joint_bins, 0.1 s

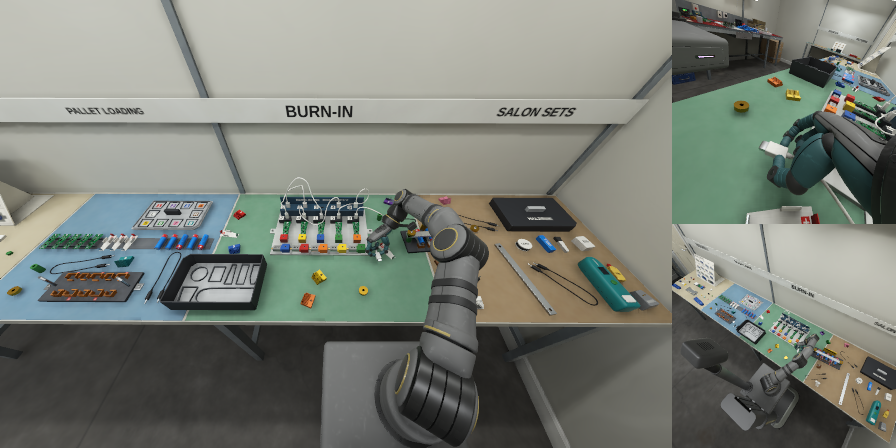R joints 28 71 38 59 -4 91 -89, 467 12 29, -48 -7 -87, -14 99 0, 4, tips 15 27 90, 17 50 92, 5 37 56. Torso joints 548. Base. Head 0 48. Camera 19 159 698, 67 0 -74, 0 -100 0

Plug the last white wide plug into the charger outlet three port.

136 113 134 143 132 118 125 0 128 128 128 128 129 129 128 128 127 128 128 128 128 128 128
